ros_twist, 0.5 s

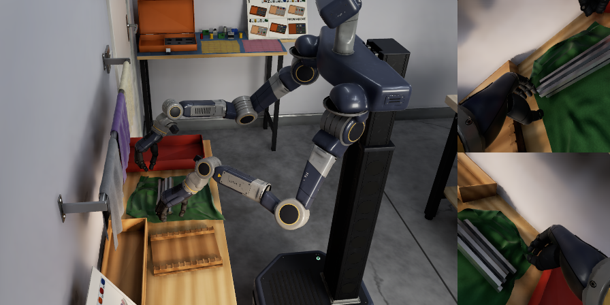R 676 -121 74, -1 14 -99, 96 29 3, 3, tips 15 38 124, 21 56 126, 4 56 125, -13 57 121, -27 59 109. L 590 102 27, 5 -4 -100, -100 1 -5, 40, tips 15 -19 125, 21 -74 126, 4 -74 126, -12 -75 122, -28 -77 109. Base. Camera 557 1322 1057, -11 -83 -54, -99 12 1

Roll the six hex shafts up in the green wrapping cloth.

right_twist: {linear: {x: 0.024, y: 0.015, z: -0.008}, angular: {x: 0.04, y: -0.01, z: -0.46}}
right_gripper: {position: 0.004}
right_thumb: {thumb_x: 0.000, thumb_y: 0.000, thumb_z: 0.000}
right_index: {index_x: 0.000, index_y: 0.000, index_z: 0.000}
right_middle: {middle_x: 0.000, middle_y: 0.000, middle_z: 0.000}
right_ring: {ring_x: 0.000, ring_y: 0.000, ring_z: 0.000}
right_little: {little_x: 0.000, little_y: 0.000, little_z: 0.000}
left_twist: {linear: {x: 0.011, y: 0.001, z: 0.038}, angular: {x: 0.00, y: 0.00, z: 0.00}}
left_gripper: {position: 0.040}
left_thumb: {thumb_x: 0.000, thumb_y: 0.000, thumb_z: 0.000}
left_index: {index_x: 0.000, index_y: 0.000, index_z: 0.000}
left_middle: {middle_x: 0.000, middle_y: 0.000, middle_z: 0.000}
left_ring: {ring_x: 0.000, ring_y: 0.000, ring_z: 0.000}
left_little: {little_x: 0.000, little_y: 0.000, little_z: 0.000}
cmd_vel: {linear: {x: 0.000, y: 0.000}, angular: {z: 0.000}}
